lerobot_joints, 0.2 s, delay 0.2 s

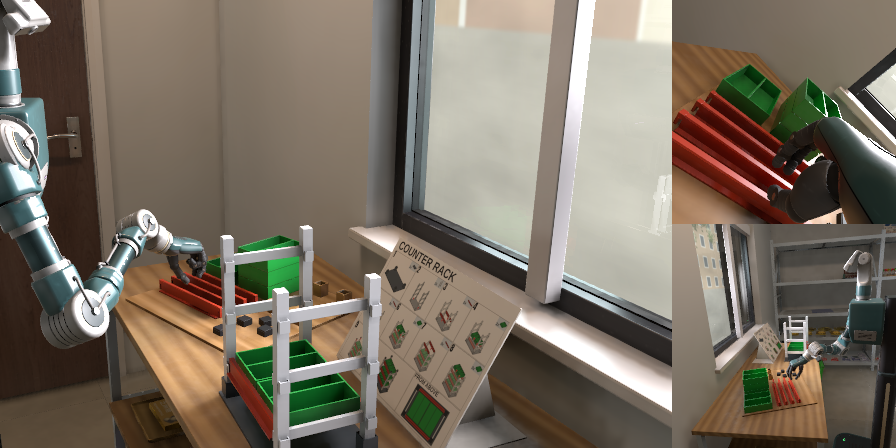R joints 21 18 -63 117 -2 -66 36, 415 135 91, 22 14 -97, 78 57 26, 18, tips 15 30 124, 23 63 126, 6 63 125, -10 40 66, -22 39 60. Torso joints 730. Base. Camera 394 -1628 776, 21 93 -30, 98 -21 2
{"j1.pos": 21.2, "j2.pos": 17.5, "j3.pos": -63.1, "j4.pos": 116.7, "j5.pos": -2.4, "j6.pos": -66.1, "j7.pos": 36.1, "grip.pos": 19, "thumb_x.pos": 14.9, "thumb_y.pos": 30.3, "thumb_z.pos": 124.2, "index_x.pos": 23.5, "index_y.pos": 63.5, "index_z.pos": 125.8, "middle_x.pos": 6.0, "middle_y.pos": 63.4, "middle_z.pos": 124.9, "ring_x.pos": -9.7, "ring_y.pos": 40.1, "ring_z.pos": 66.1, "little_x.pos": -21.6, "little_y.pos": 38.9, "little_z.pos": 59.7, "t1.pos": 730.3, "forward.pos": 0.0, "left.pos": 0.0, "turn_left.pos": 0.0}

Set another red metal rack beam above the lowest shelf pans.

{"j1.pos": 20.2, "j2.pos": 15.1, "j3.pos": -64.4, "j4.pos": 114.3, "j5.pos": -5.3, "j6.pos": -65.9, "j7.pos": 38.9, "grip.pos": 19, "thumb_x.pos": 15.1, "thumb_y.pos": 29.7, "thumb_z.pos": 124.8, "index_x.pos": 23.5, "index_y.pos": 63.4, "index_z.pos": 125.8, "middle_x.pos": 6.0, "middle_y.pos": 63.5, "middle_z.pos": 124.9, "ring_x.pos": -9.7, "ring_y.pos": 40.0, "ring_z.pos": 65.6, "little_x.pos": -21.5, "little_y.pos": 38.9, "little_z.pos": 59.8, "t1.pos": 730.7, "forward.pos": 0.0, "left.pos": 0.0, "turn_left.pos": 0.0}
